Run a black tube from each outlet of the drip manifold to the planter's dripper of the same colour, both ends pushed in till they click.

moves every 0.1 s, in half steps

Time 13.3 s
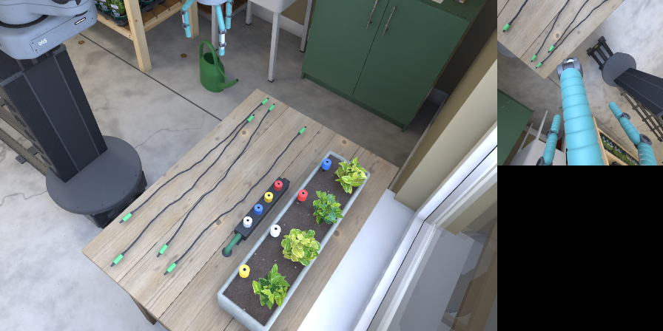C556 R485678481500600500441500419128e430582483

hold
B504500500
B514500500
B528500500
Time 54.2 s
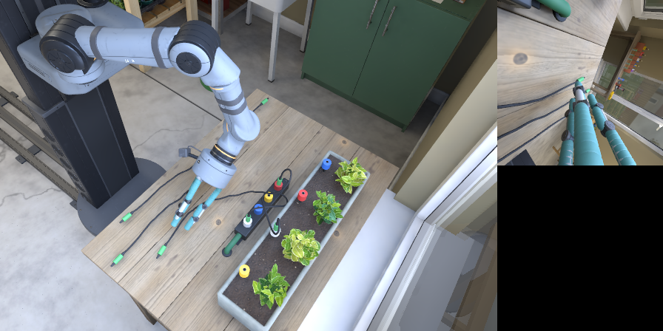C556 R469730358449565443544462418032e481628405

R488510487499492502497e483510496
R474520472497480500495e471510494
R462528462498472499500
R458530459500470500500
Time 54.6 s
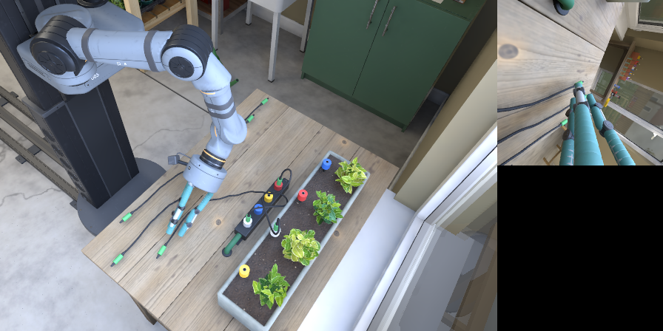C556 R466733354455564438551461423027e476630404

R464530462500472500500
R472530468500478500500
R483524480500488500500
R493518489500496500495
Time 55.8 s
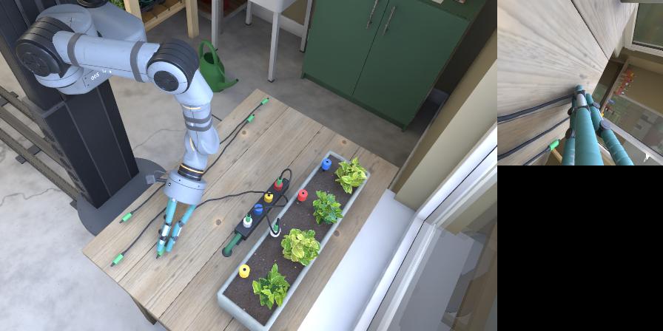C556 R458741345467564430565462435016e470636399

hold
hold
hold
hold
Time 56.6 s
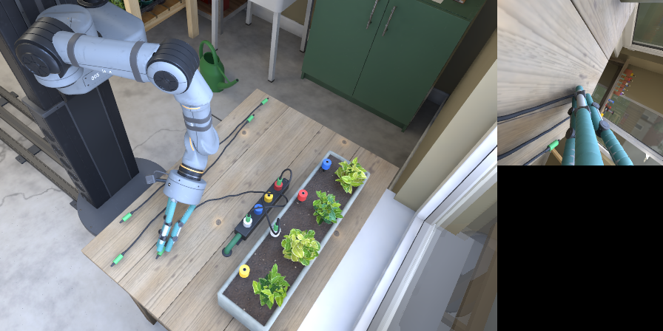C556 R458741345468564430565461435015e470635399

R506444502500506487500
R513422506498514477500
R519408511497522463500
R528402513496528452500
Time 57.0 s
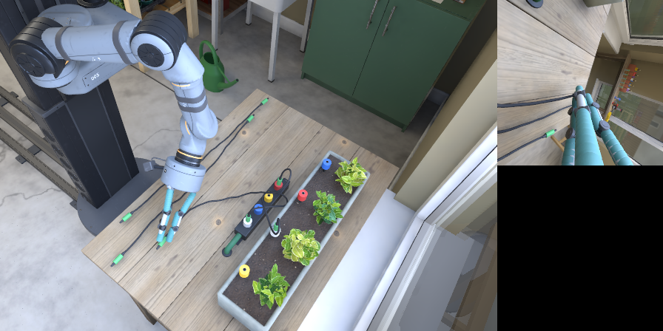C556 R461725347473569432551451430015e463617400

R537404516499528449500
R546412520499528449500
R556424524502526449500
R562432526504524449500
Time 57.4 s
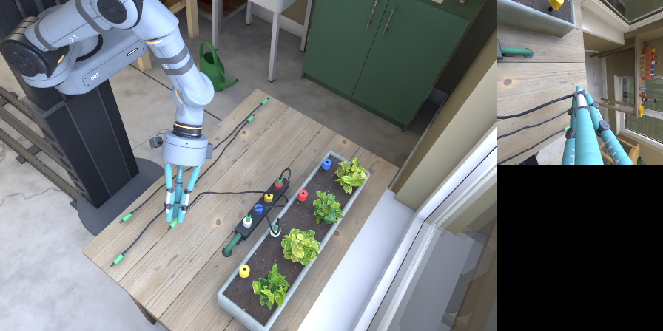C556 R471706351488576436513438423015e449598404

R570440528507524448500
R576446531509524447500
R582454533511524447500
R588460536516522448500
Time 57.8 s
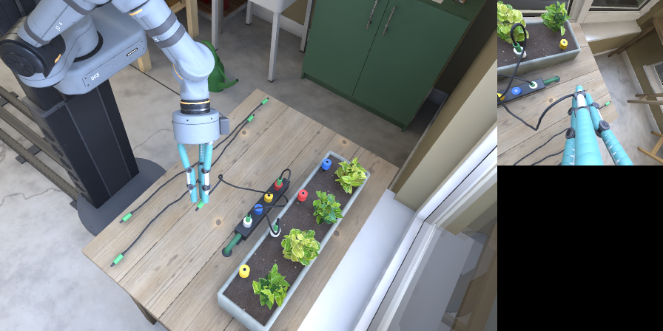C556 R487694358508581442475446420015e441590407

R592468537519522450500
R597474538519524450500
R597484538522524453500
R598492536523524454500
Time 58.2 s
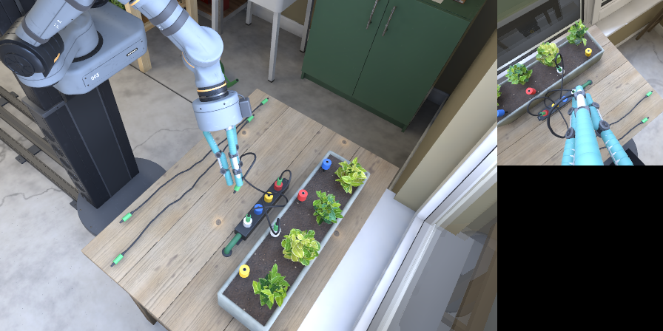C556 R505688365526582450448468421015e440589409

R599500535525528455500
R601508533526530457500
R600518530528532458500
R594530522527534462500
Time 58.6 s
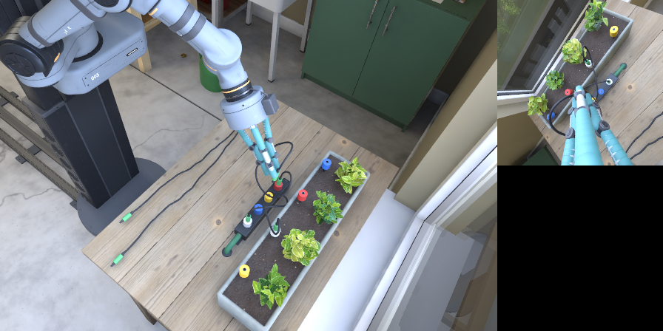C556 R529689374543580459424508435015e447597409

R583544513523530470500
R574552505518524476500
R558552500510514485500
R539544497
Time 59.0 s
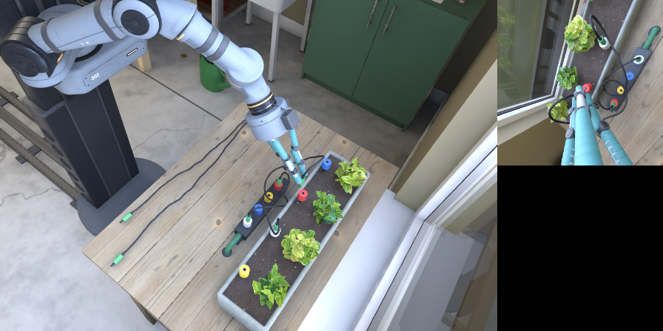C556 R545700376549578461417529453015e457611409

R520524496500500497500
hold
R497502497
hold
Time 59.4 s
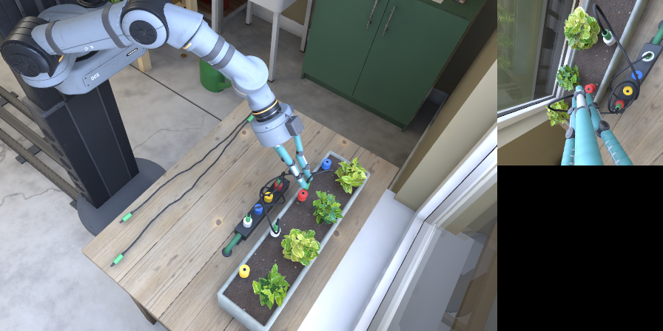C556 R547703376551577461417531453015e459614409

R500502500
hold
hold
hold
R498508499
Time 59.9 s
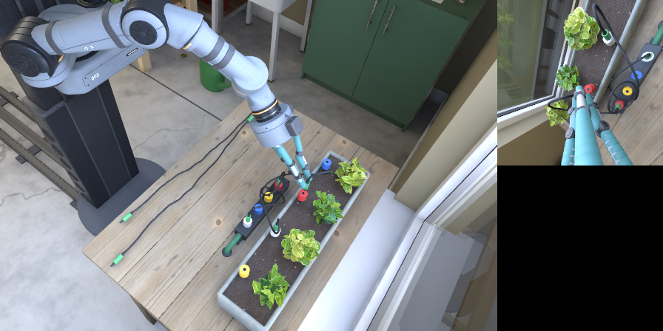C556 R547703376550577461417530453015e459614409

R498516499
R500518500
R499516502500500497500
R500514500
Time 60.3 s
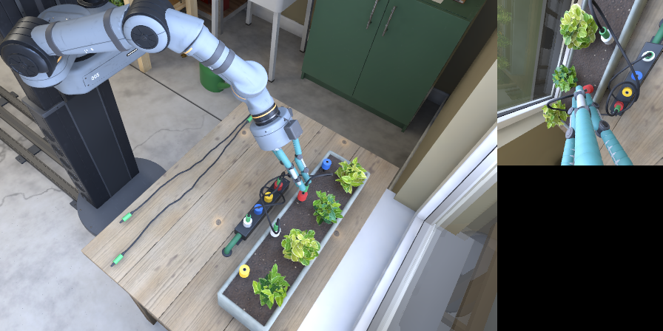C556 R547706376551577461417531453015e459617409

R498514499500500500500
R500518500503500503500
R496528499503502505500
R494538498502502507500
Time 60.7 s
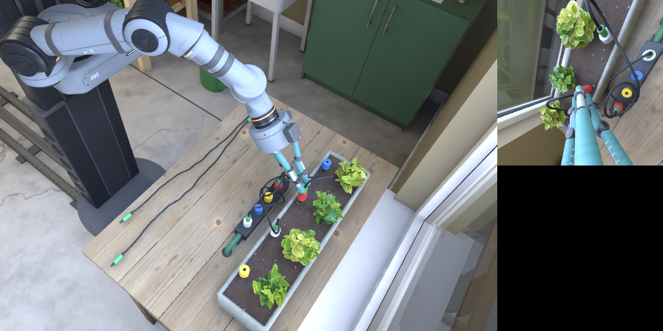C556 R547708376551577462417531453015e460619409

R491546498503502508500
R488554495507502511500
R487560494507502514500
R487554494
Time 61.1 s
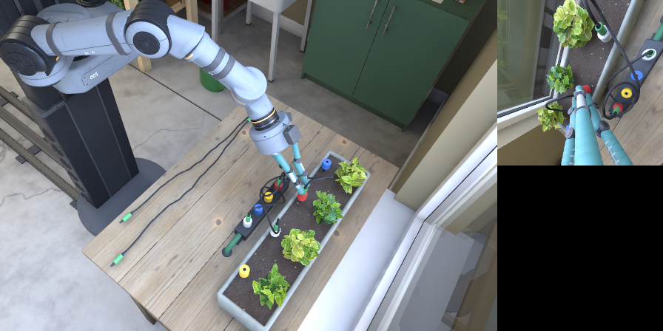C556 R547710376550577461417531453015e461621408

hold
R490542497505502510500
R493530496503500508500
R497514497502500504500
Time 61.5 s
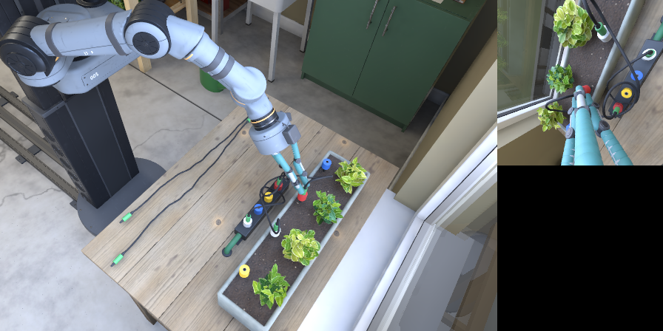C556 R547710376551577461417531453015e460621409

R498498499500500500500
R500496500
hold
hold
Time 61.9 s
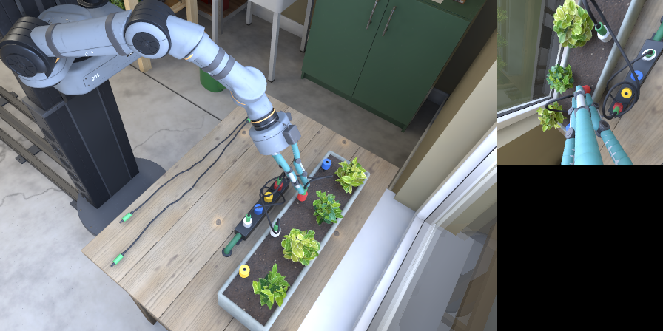C556 R547710376551577462417531453015e459620409

R500494500498500499510
R500494500498500499508
hold
hold
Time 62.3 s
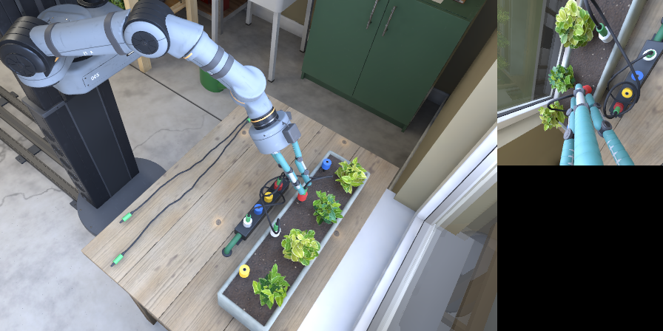C556 R547709376551577461417531453023e459620409

R495496503500500500509
R487484510
R474466518500500503500
R461452527500498506500
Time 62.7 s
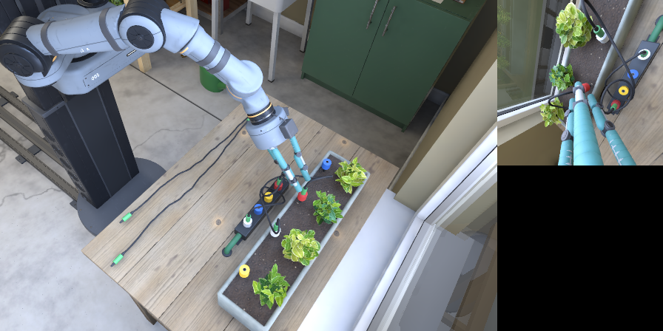C556 R544705378551577461417531453032e456616410

R453456528498490514500
R447476526495480530500
R439498519496472541500
R430514517495468549500
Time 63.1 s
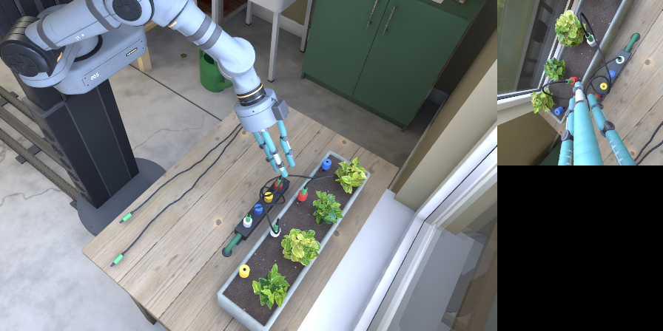C556 R533699383541584465420515441032e454602412

R412522514496466551500
R393526514494466553500
R380530511494466553500
R373534510494466553500
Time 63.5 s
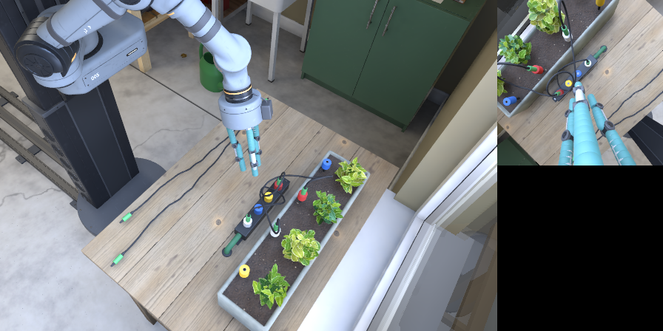C556 R515703385520593468435488425032e455595412

R371536506494468550500
R374534503495470549500
R375536501497470547500
R374540500495470546500
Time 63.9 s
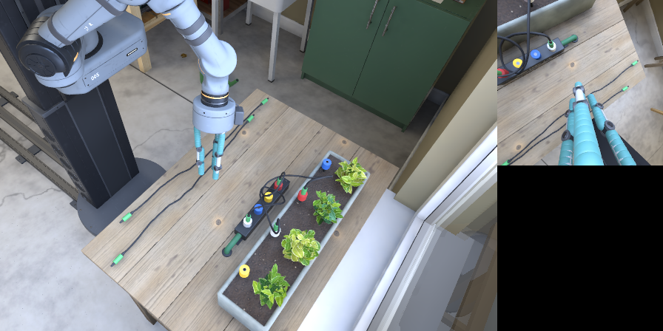C556 R485711386492593465467465413032e455594413

R375542496494468547500e511528512
R379540491495468549500e522538511
R383542489494470550500
R394544486494468550500
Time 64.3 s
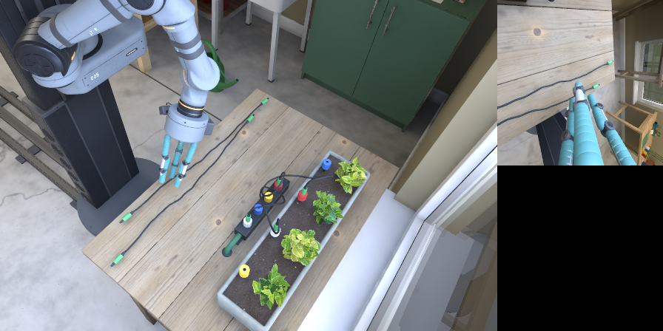C556 R461719385472586458498456410032e459602416

R406546483494466550500
R423544479495466549500
R443538480495472543500
R463528484497480531500
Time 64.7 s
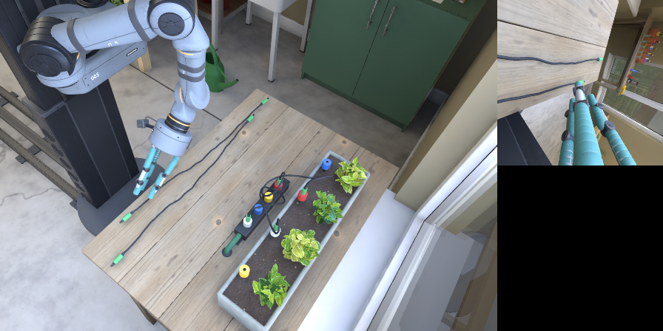C556 R441730380454568443540459418032e470619421

R481516489499488517500
R491506495499494507500
hold
hold
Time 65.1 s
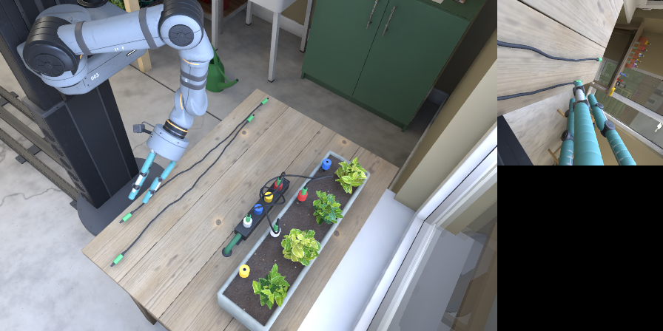C556 R438732378452564440548462421032e473625422

hold
hold
hold
hold
R494508492500502500497
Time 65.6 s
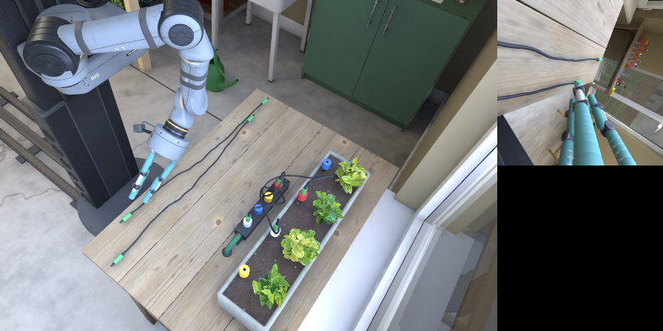C556 R438732378452564440548462421032e473625422

R486516480500502500494
R476524469501502498500
R473528467501502498497
R476528472
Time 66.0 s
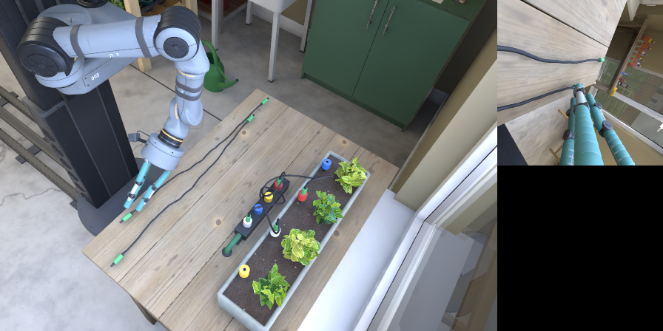C556 R434736373451564441547462420025e471629416

R484524481498502499500
R491518489
R495512493500500500497
R498508496
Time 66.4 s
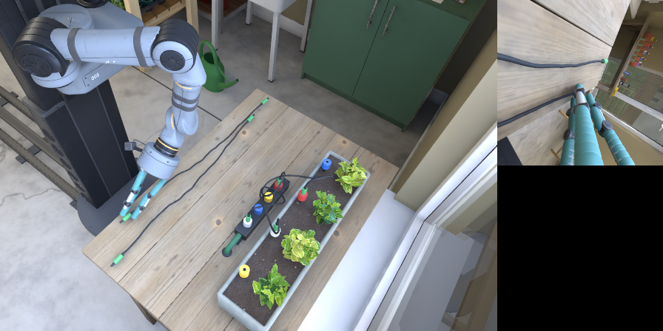C556 R431741370451564441546462420022e470633412

R500506497
R501504498501500498478
hold
hold
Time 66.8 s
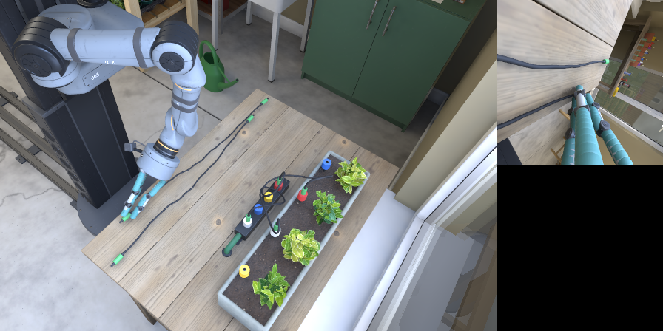C556 R431741369451565442545462419017e470634412

hold
hold
hold
hold
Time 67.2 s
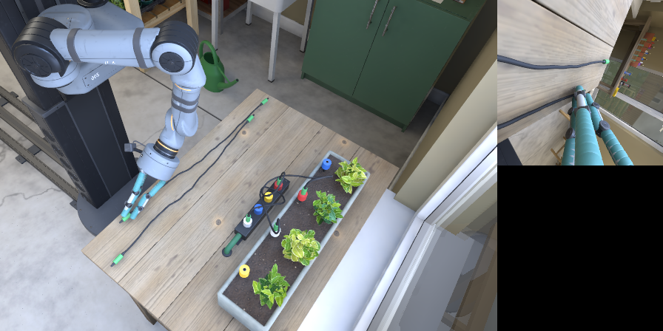C556 R431741369451565442545462419016e469634412

hold
hold
hold
R498488499
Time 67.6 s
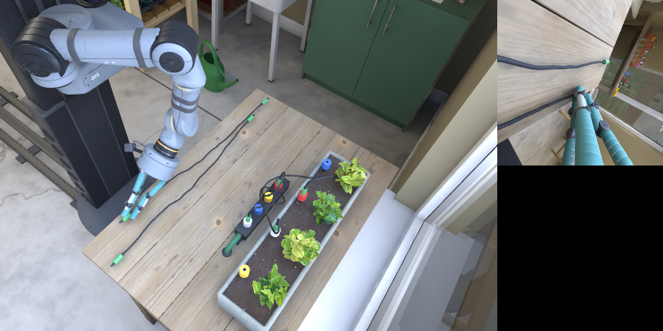C556 R431741369451565442545462419015e469634412

R500472500498502499500
R504448501498510490500
R513424503497518479500
R519412506495528469500
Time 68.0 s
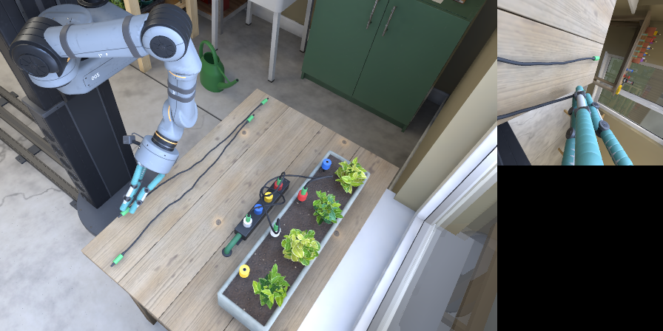C556 R433731370453568444537458417014e465620411

R526408506493534462500
R540414508493538459500
R550422509493538459500
R559432511493538459500
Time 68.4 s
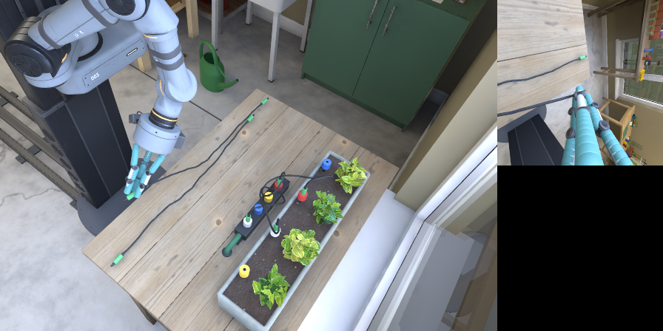C556 R440714371460578452504449414014e451596409

R566440512494538458500
R576448512492538457500
R583454513492540457500
R586464513492538457500
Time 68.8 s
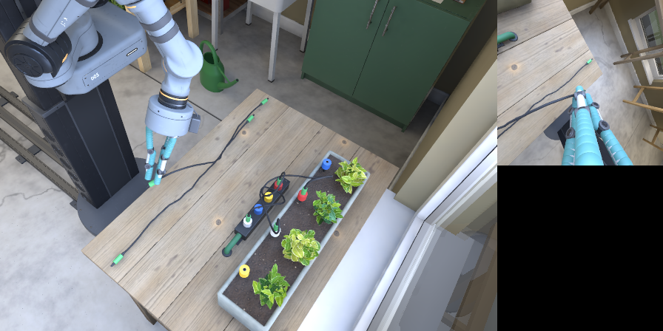C556 R457700374476587457459451423014e441586410

R587472511494536455500
R590480511495536456500
R592486510495536456500
R593494508492536457500
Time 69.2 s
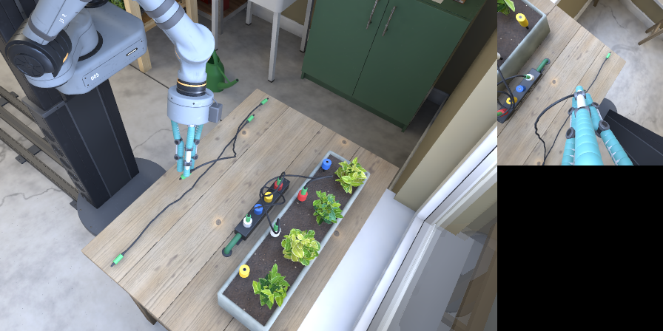C556 R477695377493591458426467441014e440585411

R593502508492538454500e511524512
R590510506492538454500
R585516505494536455500
R582524502494534455500
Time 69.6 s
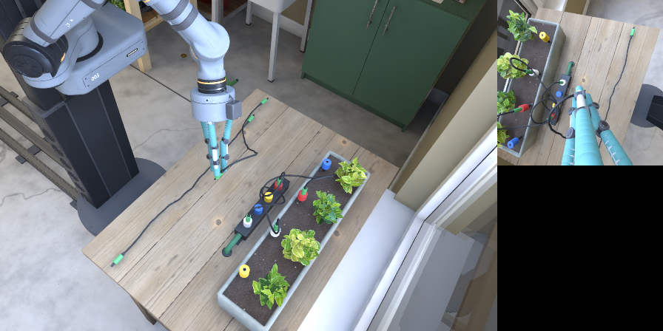C556 R496697379509588453406493467014e445592414

R578532498492534457500
R570540494492536457500
R562548492494534458500
R557564488494526466500
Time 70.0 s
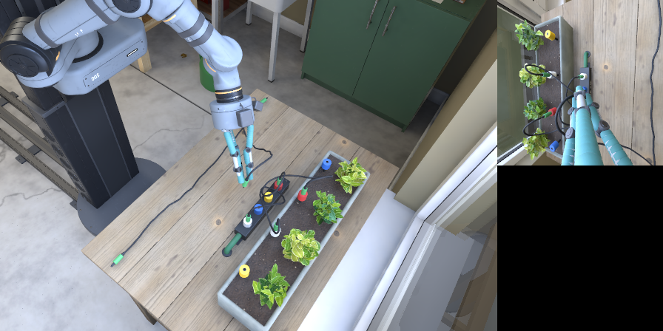C556 R511705378522580445403522494014e452605417

R551574483497516476500
R538568483497508485500
R521552484
R508526491
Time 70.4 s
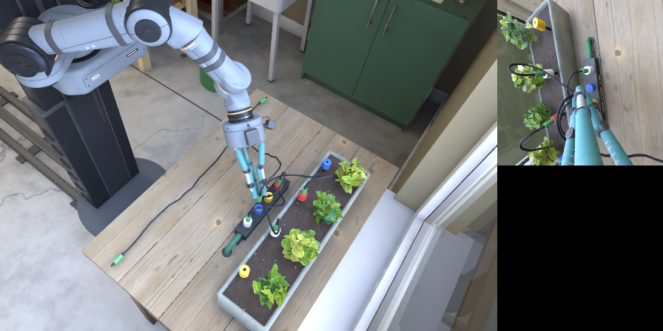C556 R520719375526576441406533501014e458620417

hold
R500502500
hold
hold
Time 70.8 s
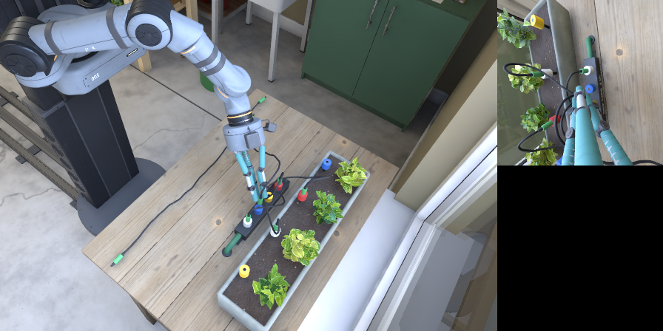C556 R520720374527576441406533501014e458621417

hold
hold
hold
hold
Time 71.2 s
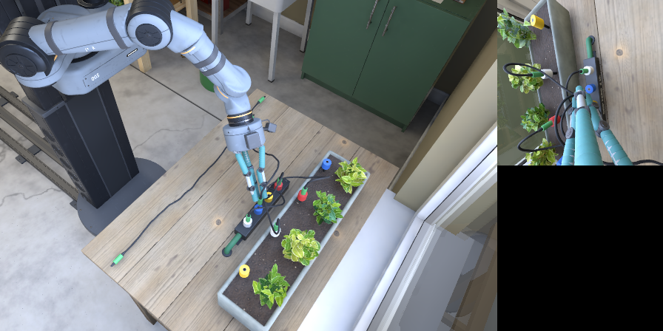C556 R520720374527576441406533501014e458621417

hold
hold
hold
hold
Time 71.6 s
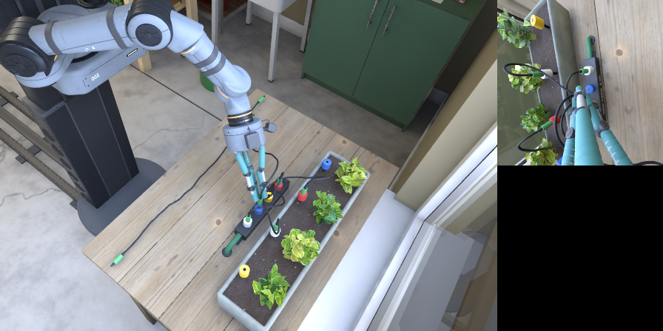C556 R520720374527576441406533501014e458621417

hold
hold
hold
hold
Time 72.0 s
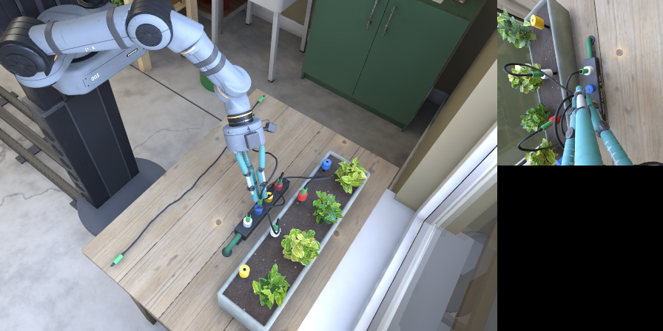C556 R520720374527576441406533501014e458621417

hold
hold
hold
hold
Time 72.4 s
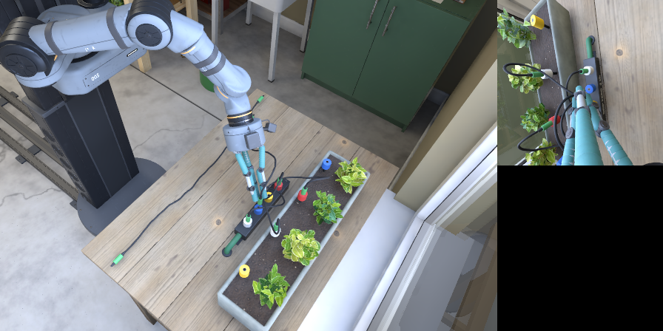C556 R520720374527576441406533501014e458621417

hold
hold
hold
hold
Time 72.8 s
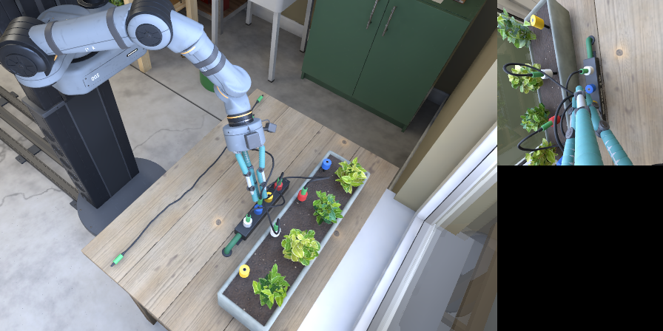C556 R520720374527576441406533501014e458621417

hold
hold
hold
hold
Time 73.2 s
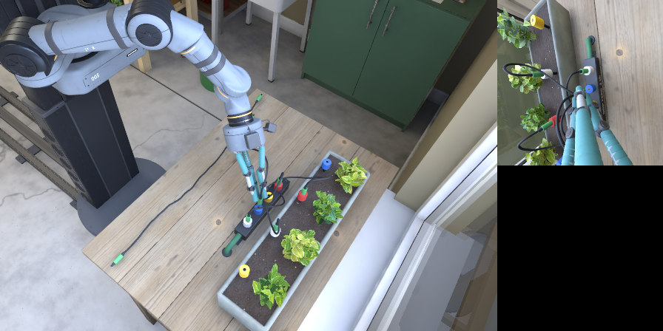C556 R520720374527576441406533501014e458621417

hold
hold
hold
hold
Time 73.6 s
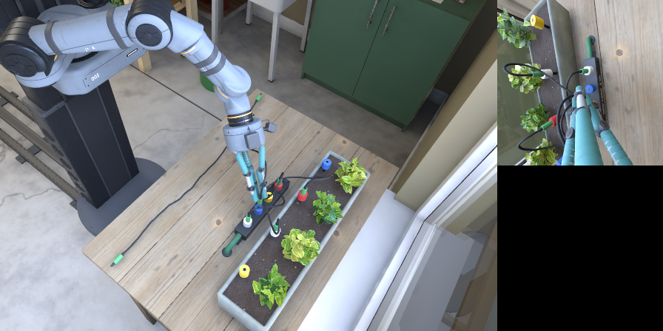C556 R520720374527576441406533501014e458621417

R499508502
R499514504
R499518504499500502500
R499516502
